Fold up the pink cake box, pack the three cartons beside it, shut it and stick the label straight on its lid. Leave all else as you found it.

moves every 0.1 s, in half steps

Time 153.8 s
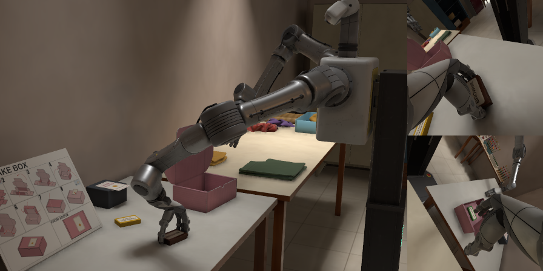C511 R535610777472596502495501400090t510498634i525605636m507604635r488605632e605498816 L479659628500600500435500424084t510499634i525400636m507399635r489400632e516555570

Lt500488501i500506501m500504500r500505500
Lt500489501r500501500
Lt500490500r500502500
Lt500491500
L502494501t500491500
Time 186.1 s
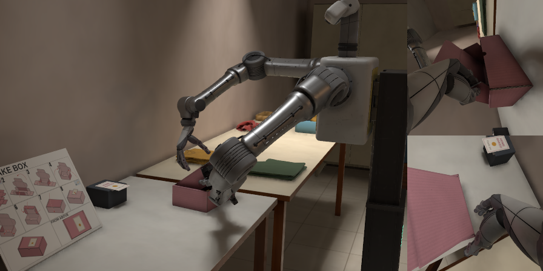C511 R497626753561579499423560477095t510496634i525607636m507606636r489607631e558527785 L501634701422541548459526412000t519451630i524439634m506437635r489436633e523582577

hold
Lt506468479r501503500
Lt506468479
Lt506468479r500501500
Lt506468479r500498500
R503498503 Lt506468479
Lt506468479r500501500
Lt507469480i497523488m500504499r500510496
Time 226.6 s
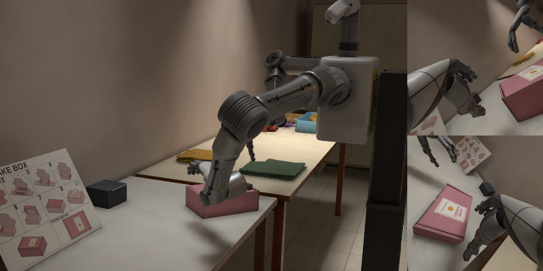C511 R539619730497600499403497476104t509490633i525612635m507613635r489613632e586527812 L501624661464567565533574442080t511497634i525400636m507401636r489400632e527548555

Lt498511500i500490500m500489500r500489500
Lt498510499i500490499m500490500r500490500
hold
L502498501
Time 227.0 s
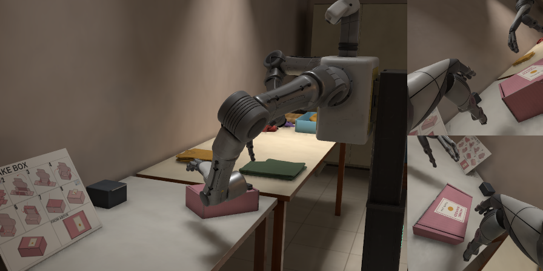C511 R539619730497600499403497476104t509490633i525612635m507613635r489613632e586527812 L500624661464567565533574442104t509510633i525390636m507388636r489387632e527548555

hold
hold
Li500497499
hold
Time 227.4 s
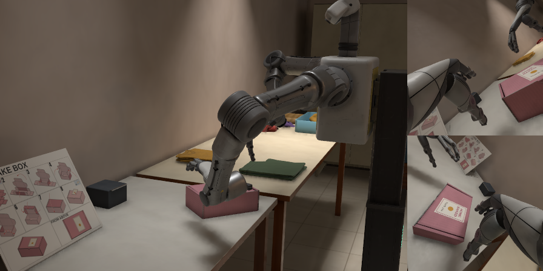C511 R539619730497600499403497476104t509490633i525612635m507613635r489613632e586528812 L500624661464567565533574442104t509510633i525390636m507387636r489387632e527548555

hold
hold
hold
hold
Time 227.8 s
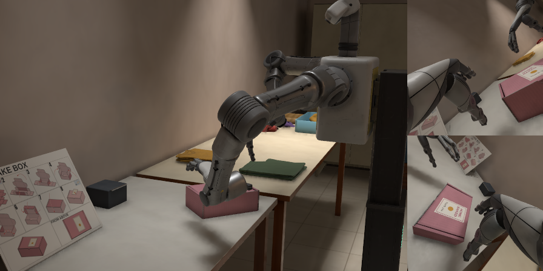C511 R539619730497600499403497476104t509490633i525612635m507613635r489613632e586528812 L500624661464567565533574442104t509510633i525390635m507387636r489387632e527548555

done
